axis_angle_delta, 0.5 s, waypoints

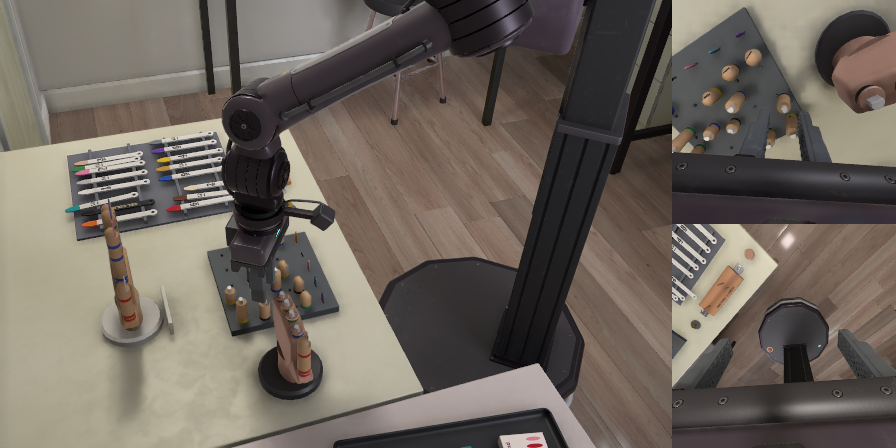R 442 37 1144, 0 0 -100, 0 -100 0, 110. L 269 597 862, 0 0 -100, -13 99 0, 28. Base. Camera -82 1253 1626, 26 -71 -66, -93 -37 3

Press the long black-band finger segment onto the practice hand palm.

right position: 0.0 0.0 0.0
left position: 0.0 0.0 -1.5; rotation: 0.31 -0.48 -0.82 0.1
base: 0.0 0.0 0.0
